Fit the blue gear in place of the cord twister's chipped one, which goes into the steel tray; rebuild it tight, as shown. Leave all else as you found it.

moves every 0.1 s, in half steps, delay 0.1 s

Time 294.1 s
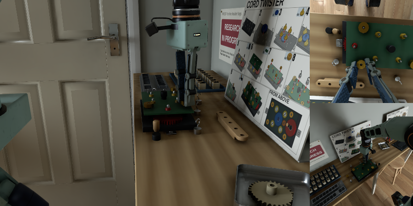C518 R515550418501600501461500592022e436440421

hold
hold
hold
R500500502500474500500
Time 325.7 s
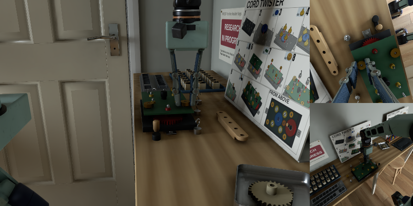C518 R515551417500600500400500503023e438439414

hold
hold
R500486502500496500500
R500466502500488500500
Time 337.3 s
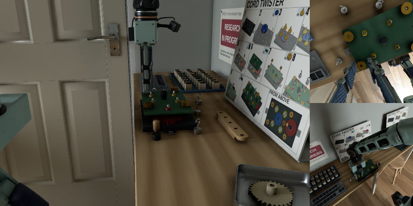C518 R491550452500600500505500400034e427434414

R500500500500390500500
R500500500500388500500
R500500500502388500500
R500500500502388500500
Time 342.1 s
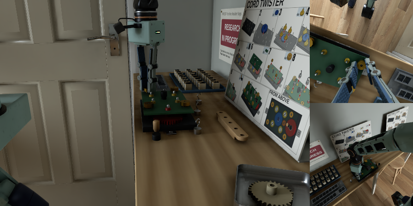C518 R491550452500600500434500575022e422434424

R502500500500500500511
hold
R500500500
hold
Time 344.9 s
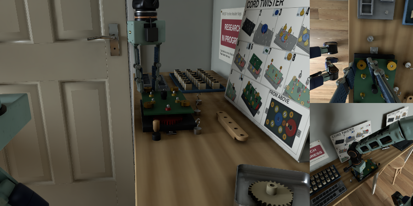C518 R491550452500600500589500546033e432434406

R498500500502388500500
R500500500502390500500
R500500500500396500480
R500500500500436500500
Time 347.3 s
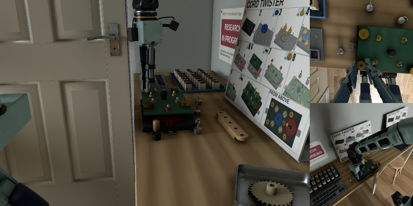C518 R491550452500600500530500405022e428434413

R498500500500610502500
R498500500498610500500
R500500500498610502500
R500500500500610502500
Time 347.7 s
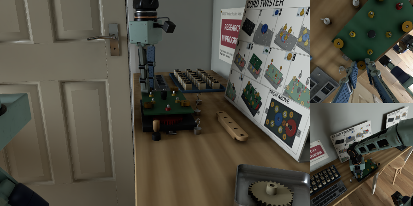C518 R491550452500600500448500414022e426433416

R500500500500610500500
R500500500498612500500
R500500500498612502500
R500500500500612502500
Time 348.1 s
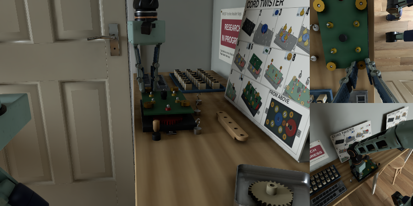C518 R491550452500600500402500482022e424434419

R500500500500610500500
R500500502498610500500
R500500502500606502500
R502500500500564500500
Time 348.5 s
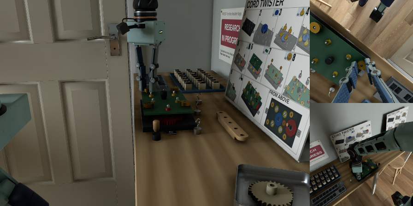C518 R491550452500600500421500561022e422434422

hold
R502500500500502500500
hold
R502500500500500500512
hold
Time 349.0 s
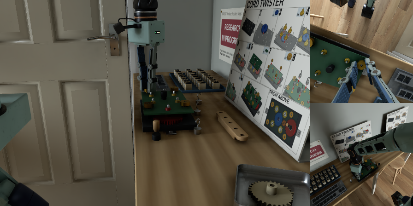C518 R491550452500600500434500575022e422434424

hold
hold
R498500500500492500500
R498500500500452500500
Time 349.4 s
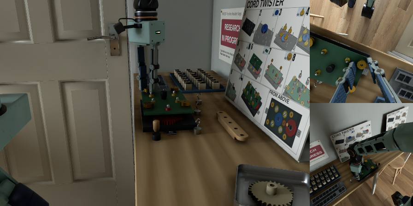C518 R491550452500600500434500575034e422434424

R500500500500412500500
R500500500500394500500
R500500500500390500500
R500500500502388500500
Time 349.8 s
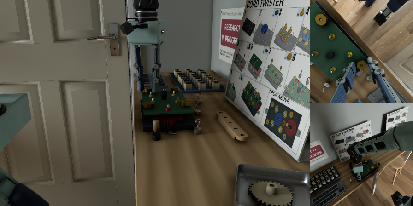C518 R491550452500600500404500529034e423434421

R500500500502388500500
R500500500500388500500
R500500500500388498500
R500500500502388500500
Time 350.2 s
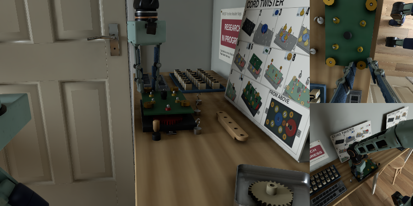C518 R491550452499600500415499447034e425434418

R500500500502390500500
R500500500500388500500
R498500500500390500500
R500500500500390500500
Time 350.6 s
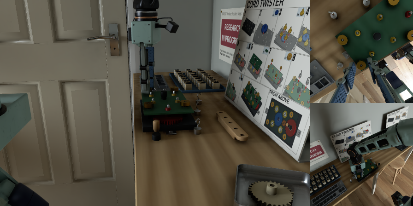C518 R491550452500600500484500401034e427434415

R500500500500390500500
R500500500502390500500
R500500500502390500500
R500500500500388498500
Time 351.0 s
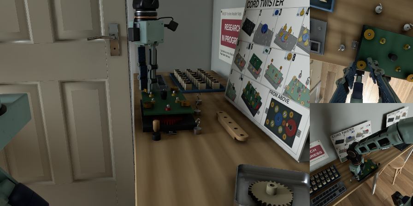C518 R491550452500600500571500430034e429434411

R500502500500390498500
R500502500500390500500
R500500500500390500500
R500500500500388500500
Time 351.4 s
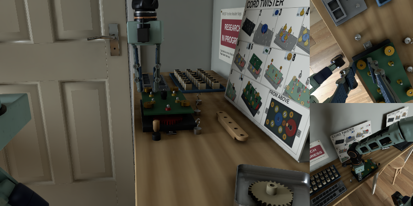C518 R491550452501600500600499495034e431434408

R500500500500388500500
R500500500502388500500
R498500500502388500500
R500500500500388500500
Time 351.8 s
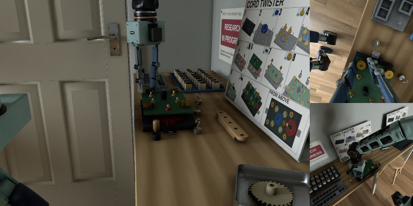C518 R491550452500600500569500572034e433435404

R500500500500396500479
R500500500500436500500
R498500500500478500500
hold
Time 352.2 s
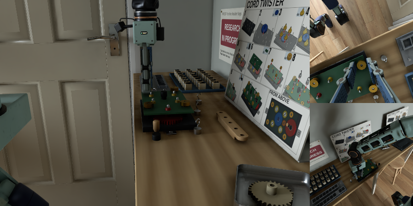C518 R491550452500600500507500600026e435436400

R500500500
hold
R500500500500508500500
R500500500500548500500
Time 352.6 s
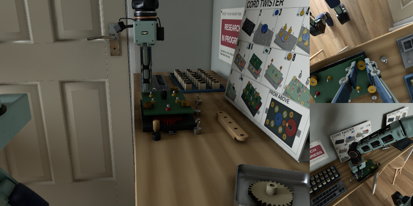C518 R491550452500600500505500600022e436436400

R500500500500590500500
R500500500500608500500
R500500500500610500500
R500500498500612500500
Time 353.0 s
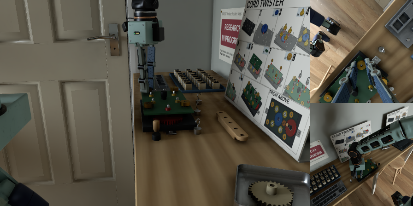C518 R491550452501600500566500575022e433435405

R500500498500612502500
R500500498498610502500
R500500498498612502500
R500500498498612502500
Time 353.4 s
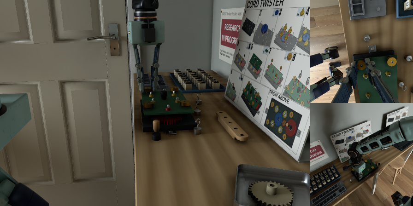C518 R491550452501600500599499511022e431434408

R500500498498612502500
R500500498498612502500
R498500498500612502500
R498500498500610502500
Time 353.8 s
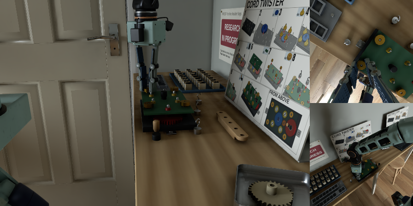C518 R491550452500600500574500432022e429434411

R498500498498610502500
R498500498498610502500
R498500500500610502500
R498500500500610500500
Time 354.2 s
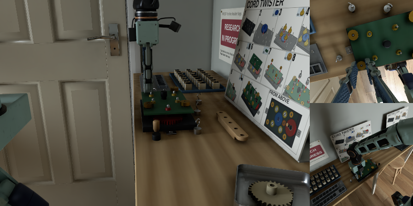C518 R491550452500600500498500400022e427434415

R498500500498610502500
R498500500500612502500
R498500500500612500500
R500500500498610500500
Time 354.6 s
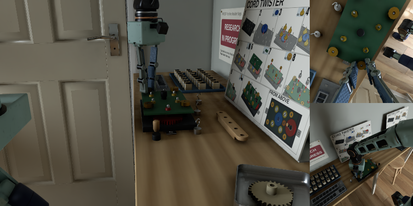C518 R491551452500600500424500435022e425434418

R500500502498612502500
R500500502500612502500
R500500502500612502500
R500500502500612500500
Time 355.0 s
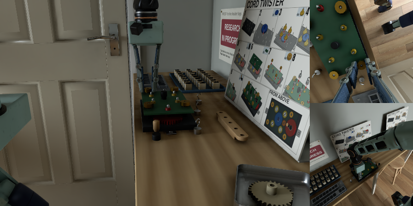C518 R491551452500600500401500513022e423434421

R500500502500602500500
R502500502500564500500
R502500502500520500500
hold
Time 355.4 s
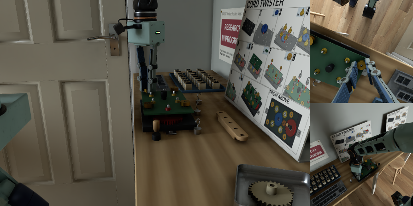C518 R491551452500600500432500574022e422434424

hold
R502500502500500500512
hold
hold
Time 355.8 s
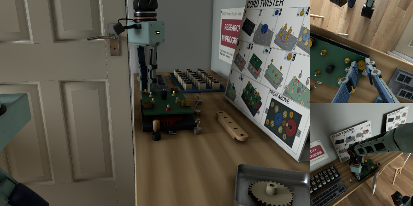C518 R491551452500600500434500575031e422434424

R500500498
R500500498500476500500
R500500500500434500500
R500500500500406500500
